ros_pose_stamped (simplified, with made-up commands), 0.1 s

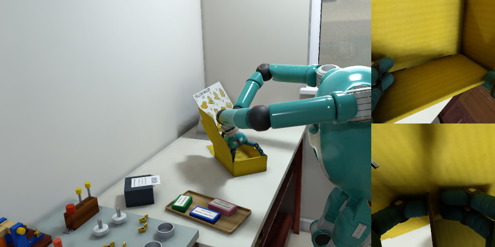R 533 -171 0, 30 9 -95, -3 100 8, 12, tips 0 -13 124, 12 17 125, -12 15 130. L 410 -8 54, -43 2 -90, -87 -29 40, 114, tips 0 73 142, 12 -57 147, -12 -59 147. Base. Camera 393 1382 693, 20 -93 -30, -98 -18 -7
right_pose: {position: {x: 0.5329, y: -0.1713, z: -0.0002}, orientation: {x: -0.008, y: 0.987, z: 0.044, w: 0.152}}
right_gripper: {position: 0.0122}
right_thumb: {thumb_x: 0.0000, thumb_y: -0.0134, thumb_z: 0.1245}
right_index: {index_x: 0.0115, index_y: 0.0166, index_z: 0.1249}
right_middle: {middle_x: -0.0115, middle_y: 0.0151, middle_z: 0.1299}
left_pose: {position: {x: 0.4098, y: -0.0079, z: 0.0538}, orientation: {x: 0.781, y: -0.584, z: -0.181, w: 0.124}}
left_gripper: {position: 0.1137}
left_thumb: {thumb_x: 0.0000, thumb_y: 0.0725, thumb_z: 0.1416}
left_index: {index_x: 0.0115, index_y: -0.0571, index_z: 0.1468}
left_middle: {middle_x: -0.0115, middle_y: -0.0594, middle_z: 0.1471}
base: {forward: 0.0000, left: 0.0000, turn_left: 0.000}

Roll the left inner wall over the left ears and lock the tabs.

right_pose: {position: {x: 0.5301, y: -0.1747, z: -0.0142}, orientation: {x: -0.007, y: 0.988, z: 0.039, w: 0.150}}
right_gripper: {position: 0.0265}
right_thumb: {thumb_x: 0.0000, thumb_y: -0.0234, thumb_z: 0.1335}
right_index: {index_x: 0.0115, index_y: 0.0267, index_z: 0.1359}
right_middle: {middle_x: -0.0115, middle_y: 0.0231, middle_z: 0.1359}
left_pose: {position: {x: 0.4046, y: -0.0041, z: 0.0438}, orientation: {x: 0.772, y: -0.598, z: -0.182, w: 0.115}}
left_gripper: {position: 0.0987}
left_thumb: {thumb_x: 0.0000, thumb_y: 0.0605, thumb_z: 0.1456}
left_index: {index_x: 0.0115, index_y: -0.0594, index_z: 0.1471}
left_middle: {middle_x: -0.0115, middle_y: -0.0597, middle_z: 0.1471}
